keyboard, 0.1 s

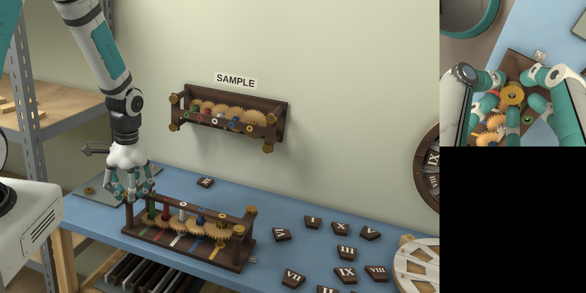R -204 560 877, 0 100 0, 77 0 64, 38, tips 0 -26 146, 26 -8 146, 16 22 147, -16 22 147, -25 -8 147. Base. Camera 688, 3 43 90, 100 -6 0

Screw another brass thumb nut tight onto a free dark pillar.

> d1 q11
